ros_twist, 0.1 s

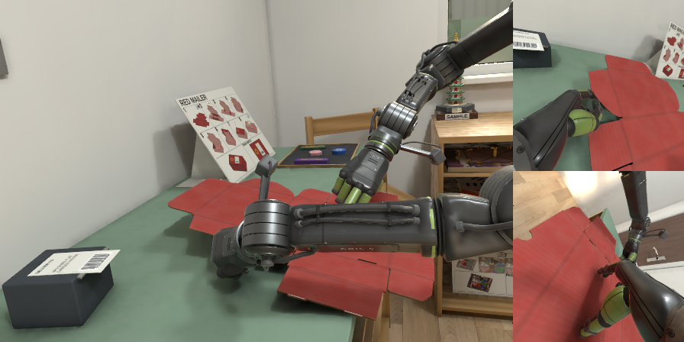R 455 -13 809, 47 -1 -88, 10 99 5, 96, tips 15 -13 123, 24 105 125, 6 107 125, -10 40 66, -21 38 60. L 598 159 806, -6 -79 -61, -100 0 10, 0, tips 33 -77 94, 29 -110 121, 6 -40 64, -10 -38 59, -22 -37 54. Base. Camera 327 802 1132, 35 -90 -25, -94 -34 -10

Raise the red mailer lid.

right_twist: {linear: {x: 0.000, y: 0.004, z: -0.086}, angular: {x: 0.00, y: 0.00, z: 0.00}}
right_gripper: {position: 0.096}
right_thumb: {thumb_x: 0.000, thumb_y: 0.000, thumb_z: 0.000}
right_index: {index_x: 0.000, index_y: 0.000, index_z: 0.000}
right_middle: {middle_x: 0.000, middle_y: 0.000, middle_z: 0.000}
right_ring: {ring_x: 0.000, ring_y: 0.000, ring_z: 0.000}
right_little: {little_x: 0.000, little_y: 0.000, little_z: 0.000}
left_twist: {linear: {x: 0.000, y: 0.000, z: 0.000}, angular: {x: 0.00, y: 0.00, z: 0.00}}
left_gripper: {position: 0.000}
left_thumb: {thumb_x: 0.000, thumb_y: 0.000, thumb_z: 0.000}
left_index: {index_x: 0.000, index_y: 0.000, index_z: 0.000}
left_middle: {middle_x: 0.000, middle_y: 0.000, middle_z: 0.000}
left_ring: {ring_x: 0.000, ring_y: 0.000, ring_z: 0.000}
left_little: {little_x: 0.000, little_y: 0.000, little_z: 0.000}
cmd_vel: {linear: {x: 0.000, y: 0.000}, angular: {z: 0.00}}
